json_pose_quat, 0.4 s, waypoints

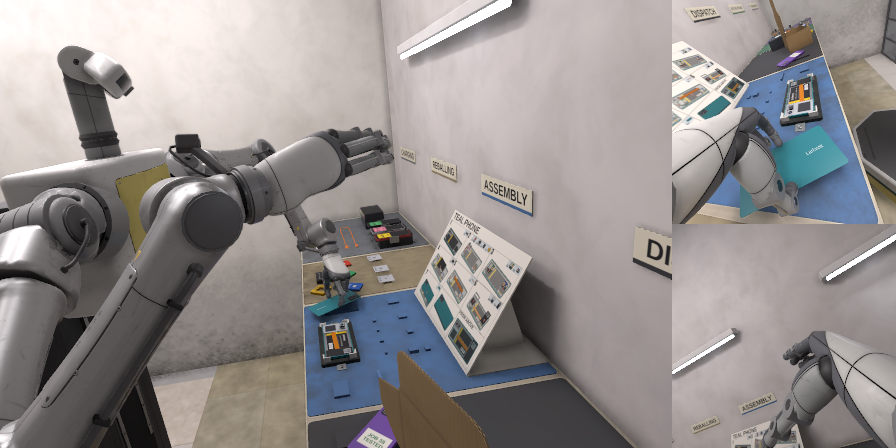R 508 -221 553, 36 90 -24, 88 -24 41, 104, tips 9 -10 133, 25 112 135, 7 113 135, -11 113 131. L 430 379 36, -15 -9 -99, -52 86 0, 38, tips 13 -13 127, 16 -88 128, 7 -47 69, -11 -45 61. Base. Camera 512 -777 628, -3 96 -28, 99 0 -13
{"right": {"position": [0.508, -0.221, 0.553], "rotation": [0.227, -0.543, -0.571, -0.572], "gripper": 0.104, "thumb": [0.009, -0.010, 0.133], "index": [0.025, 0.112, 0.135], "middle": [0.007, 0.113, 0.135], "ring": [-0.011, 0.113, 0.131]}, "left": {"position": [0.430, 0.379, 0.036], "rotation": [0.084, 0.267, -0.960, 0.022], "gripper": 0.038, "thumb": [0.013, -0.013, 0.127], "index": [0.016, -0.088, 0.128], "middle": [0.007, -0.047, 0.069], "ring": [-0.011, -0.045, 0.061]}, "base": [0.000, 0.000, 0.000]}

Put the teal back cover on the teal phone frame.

{"right": {"position": [0.508, -0.222, 0.553], "rotation": [0.228, -0.542, -0.570, -0.573]}, "left": {"position": [0.432, 0.330, 0.068], "rotation": [0.080, 0.397, -0.914, 0.037], "gripper": 0.023, "thumb": [0.013, -0.023, 0.126], "index": [0.017, -0.077, 0.127], "middle": [0.007, -0.048, 0.069], "ring": [-0.011, -0.047, 0.060]}}
